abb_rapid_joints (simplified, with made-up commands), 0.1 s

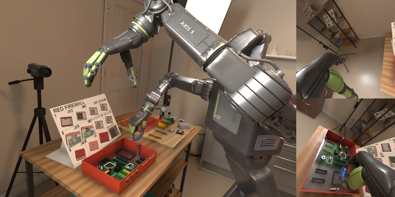R joints 95 73 -112 128 57 -44 40, 413 -235 131, 0 1 -100, 89 46 0, 15, tips 15 27 124, 16 68 125, 7 45 63, -10 43 56, -22 42 51. L joints 111 23 -69 72 71 -98 45, 578 120 478, 0 0 -100, -100 0 0, 96, tips 15 12 123, 21 -106 124, 4 -106 125, -13 -107 122, -28 -104 102. Torso joints 443. Base. Camera 610 605 568, -26 -93 -25, -97 24 11
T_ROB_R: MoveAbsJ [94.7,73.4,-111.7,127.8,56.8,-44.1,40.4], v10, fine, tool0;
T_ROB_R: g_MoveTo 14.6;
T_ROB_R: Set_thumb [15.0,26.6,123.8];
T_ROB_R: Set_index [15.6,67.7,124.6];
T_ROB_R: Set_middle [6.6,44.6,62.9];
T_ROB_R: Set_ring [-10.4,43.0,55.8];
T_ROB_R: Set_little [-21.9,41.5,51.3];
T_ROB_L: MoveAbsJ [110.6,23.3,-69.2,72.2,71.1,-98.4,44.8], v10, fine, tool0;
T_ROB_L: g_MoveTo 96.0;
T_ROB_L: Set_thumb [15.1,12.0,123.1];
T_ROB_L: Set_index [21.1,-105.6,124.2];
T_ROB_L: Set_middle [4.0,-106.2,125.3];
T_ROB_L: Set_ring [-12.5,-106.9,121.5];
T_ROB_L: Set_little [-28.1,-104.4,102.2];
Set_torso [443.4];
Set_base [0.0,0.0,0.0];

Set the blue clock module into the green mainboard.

T_ROB_R: MoveAbsJ [93.7,62.4,-112.0,120.4,62.9,-39.1,31.9], v500, fine, tool0;
T_ROB_R: g_MoveTo 0.6;
T_ROB_R: Set_thumb [17.0,46.6,117.9];
T_ROB_R: Set_index [18.5,49.1,118.7];
T_ROB_R: Set_middle [6.6,44.7,62.8];
T_ROB_R: Set_ring [-10.6,43.3,55.6];
T_ROB_R: Set_little [-21.4,40.9,52.0];
Set_base [-0.1,0.0,0.0];
